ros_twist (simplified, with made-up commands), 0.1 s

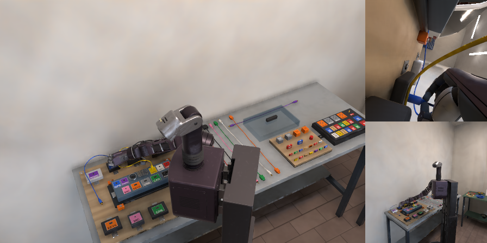R 579 -323 59, 88 -24 -41, 33 93 16, 0, tips 13 30 91, 16 43 92, 6 38 53, -8 36 47, -18 36 43. Base. Camera -143 692 1311, 23 -72 -65, -97 -25 -6

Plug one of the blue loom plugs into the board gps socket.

twist: {linear: {x: 0.000, y: 0.000, z: 0.000}, angular: {x: 0.00, y: 0.00, z: 0.00}}
gripper: {position: 0.000}
thumb: {thumb_x: 0.000, thumb_y: 0.000, thumb_z: 0.000}
index: {index_x: 0.000, index_y: 0.000, index_z: 0.000}
middle: {middle_x: 0.000, middle_y: 0.000, middle_z: 0.000}
ring: {ring_x: 0.000, ring_y: 0.000, ring_z: 0.000}
little: {little_x: 0.000, little_y: 0.000, little_z: 0.000}
cmd_vel: {linear: {x: 0.000, y: 0.000}, angular: {z: 0.00}}
